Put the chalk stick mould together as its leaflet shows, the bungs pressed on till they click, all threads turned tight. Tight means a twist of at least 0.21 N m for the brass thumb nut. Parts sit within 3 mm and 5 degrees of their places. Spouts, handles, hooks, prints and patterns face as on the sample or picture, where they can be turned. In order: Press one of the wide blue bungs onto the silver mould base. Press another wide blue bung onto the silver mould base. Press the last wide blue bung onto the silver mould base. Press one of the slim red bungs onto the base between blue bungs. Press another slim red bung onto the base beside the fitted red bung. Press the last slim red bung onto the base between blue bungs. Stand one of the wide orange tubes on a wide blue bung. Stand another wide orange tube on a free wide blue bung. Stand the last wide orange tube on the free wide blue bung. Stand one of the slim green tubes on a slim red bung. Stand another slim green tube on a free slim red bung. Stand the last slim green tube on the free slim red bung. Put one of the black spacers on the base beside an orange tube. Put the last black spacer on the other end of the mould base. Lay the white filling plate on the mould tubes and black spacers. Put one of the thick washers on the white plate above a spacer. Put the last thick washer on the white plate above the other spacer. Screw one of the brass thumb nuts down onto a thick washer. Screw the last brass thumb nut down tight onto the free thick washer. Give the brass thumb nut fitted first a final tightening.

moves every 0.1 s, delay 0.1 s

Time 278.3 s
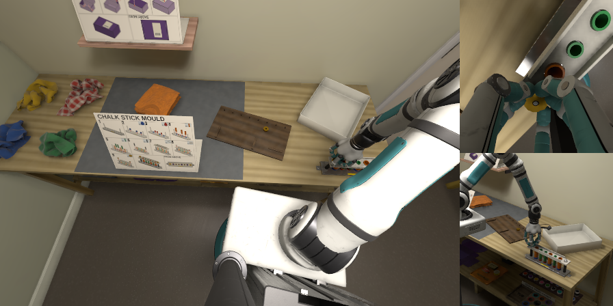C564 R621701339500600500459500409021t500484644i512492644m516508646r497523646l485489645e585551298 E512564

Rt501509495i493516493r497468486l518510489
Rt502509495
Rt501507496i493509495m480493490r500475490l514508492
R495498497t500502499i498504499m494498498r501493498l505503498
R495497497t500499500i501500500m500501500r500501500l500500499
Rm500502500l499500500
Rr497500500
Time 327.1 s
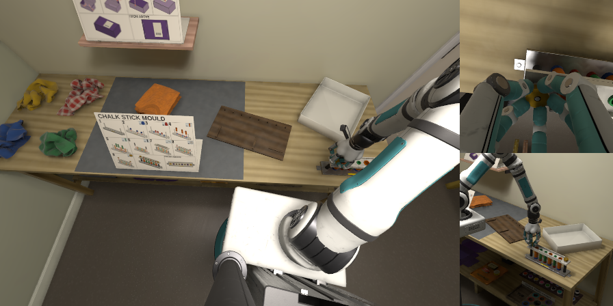C564 R620700338500600500559500419023t500481646i517490646m515513646r494518645l482499646e586550298 E512564

R500498499500526500500i482516487m480486487l525496487
R500498499500526500500i483519487m479488487r502474486l526493486
R500498499501526500500i485522487m478489487r500473486l526490486
R500498499501520499500i486524487m476491487r500472486l526487486
R501498499500510499500i486526486m473492486r503475486l525484487
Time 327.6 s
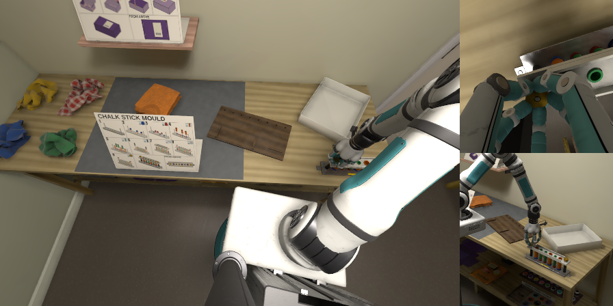C564 R620700338500600500518500402022t500481646i514486645m518510645r491516645l483502645e586550298 E512564

R501498499500504500500m472493486
Rm471493486l526484486
Rm470494486
Rt501516491i485524487m472492486r507478486l526487486
Rt500508496i493512494m487495494r504490494l514496494
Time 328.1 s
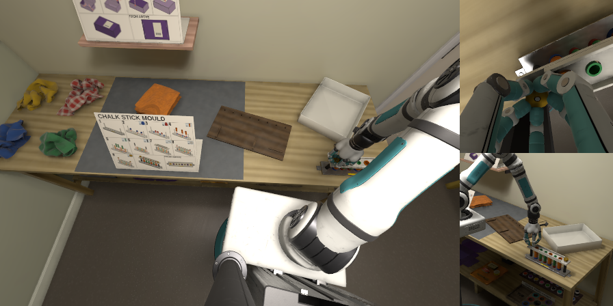C564 R620700338500600500514500401022t500481646i515487645m517511645r490515645l482500646e586550298 E512564

R501497499t500500499i499500500m501499500r501500500l500501500
Rt500499500i501500500r500501500
Rm500500499r499500500l499499500
Rt500500499i501501499m500501499r499500499
Rt500499499i502501499m501502499r499500499l500498499
Rt500495499i506501500m502505500r497503499l496496499
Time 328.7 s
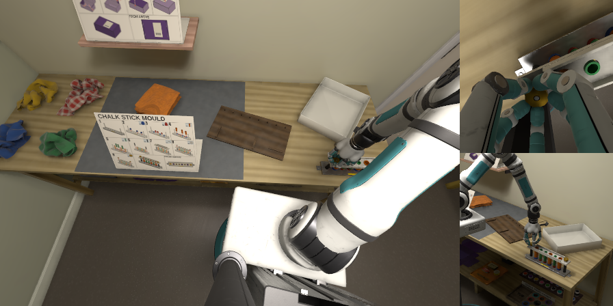C564 R620700338500600500512500401027t500479647i516485645m518511645r489518646l479501646e586550298 E512564

R500499499500491500500t500494500i509502501m500507501r495505500l494493499
R499498499500472500500i508504502m498507502r496504501l493493500
R499498499500457500500t500498500i505505501m497506501r498502501l497493501
R500498499500451500500i502504501l500496501
R500498499500450500500t500501500m498502500
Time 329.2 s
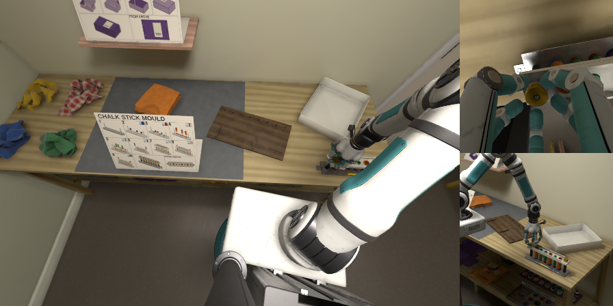C564 R620699338500600500546500411037t500473646i525489646m517519646r485522646l473494646e585550298 E512564

R500499499500451500500m499501500
R499499499500451500500i500501500
R500499499500451500500
R500500499500450500500
R500501499500450500500
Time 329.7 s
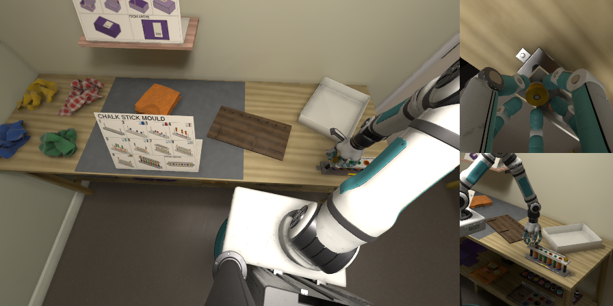C564 R620699338500600500600500491037t500474646i525492647m516521646r485522646l475492646e585550298 E512564

R500501499500451500500t500502500i497501500m498498500r501498500l502501500
R500501499500451500500t500504500i495502500m497497500r502497500l504501500
R500501499500460500500m497496500
R500500499500479500500t500504500i495502500m497496500r502497500l504501500
Rt500504500i495502500m497496500r502497500l504502500
